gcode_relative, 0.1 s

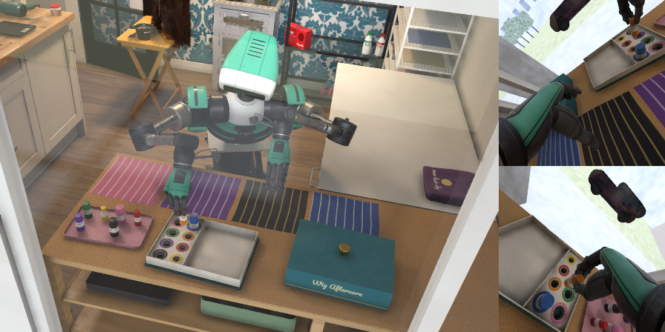R 696 -288 945, 0 -1 -100, 96 -30 1, 12, tips 15 31 124, 24 58 126, 7 57 125, -10 43 56, -22 42 51. L 585 22 976, 0 0 -100, -96 29 0, 96, tips 15 12 123, 21 -106 124, 4 -106 125, -13 -107 122, -28 -104 102. Base. Camera 1880 -330 1993, -79 17 -59, 16 99 7

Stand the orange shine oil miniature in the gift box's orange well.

T1 G91 G1 X0.2 Y1.4 Z-12.9 A0.0 B0.0 C0.0 S0.0
